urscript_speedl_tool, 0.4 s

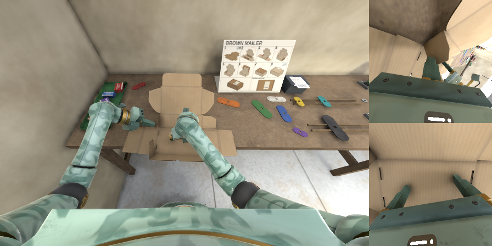R -5 550 310, -7 95 32, 98 0 21, 110. L -161 499 349, 69 69 21, 66 -72 20, 0. Base. Head 0 54. Camera 567, 0 81 58, 100 0 0

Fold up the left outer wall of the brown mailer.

speedl(in_tool([0.000, 0.000, 0.000, 0.00, 0.00, 0.00]), a=5) # right
rq_move(0) # right
speedl(in_tool([-0.099, -0.167, -0.144, -0.14, 0.59, -0.49]), a=5) # left
rq_move(255) # left
set_base([0.000, 0.000, 0.000])
set_head([0.00, 0.00])
